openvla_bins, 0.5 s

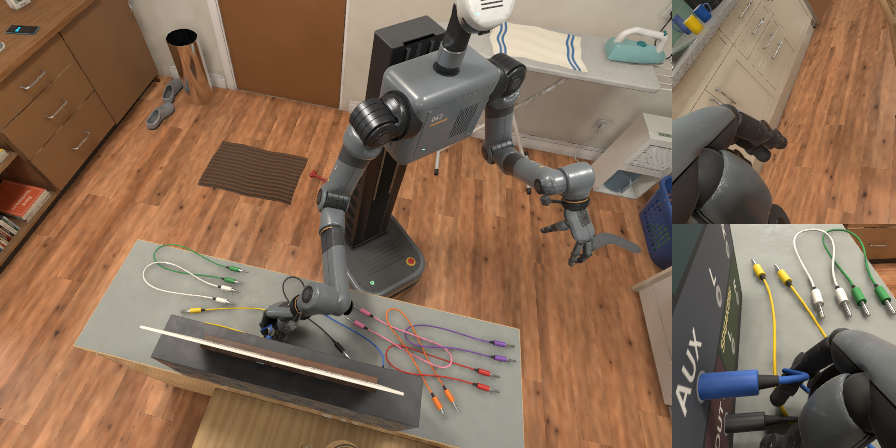R -174 317 1012, -19 88 43, -80 -40 46, 12, tips 16 27 124, 25 67 125, 6 44 75, -13 40 67. L 665 63 1070, -5 52 85, -50 -75 43, 96, tips 17 13 122, 29 -106 123, 6 -107 125, -18 -107 121. Base. Camera 1076, 5 -52 -85

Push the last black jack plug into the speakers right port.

144 90 113 128 118 113 31 128 128 128 128 127 128 128 128 128 128 128 128 128 128 128 128 128 128 255 128 128 128 128 128 128 128 128 128 128 128 128 128 128 128
